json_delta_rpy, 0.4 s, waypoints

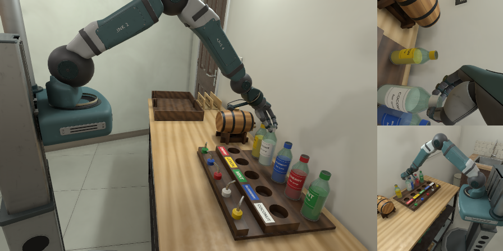R 720 -231 216, 23 -58 -78, 93 37 0, 21, tips 16 26 124, 24 62 126, 6 61 125. Base. Camera -22 -701 540, 53 75 -39, 83 -55 8

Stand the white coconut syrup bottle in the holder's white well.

{"arm": {"position": {"x": -66.4, "y": -64.0, "z": 10.0}, "rotation": {"roll": 0.0, "pitch": 0.0, "yaw": -6.5}, "grip": 0.07, "thumb": {"thumb_x": -0.1, "thumb_y": 15.6, "thumb_z": -4.1}, "index": {"index_x": -1.4, "index_y": -8.7, "index_z": -2.5}, "middle": {"middle_x": -0.6, "middle_y": -7.8, "middle_z": -3.2}}}
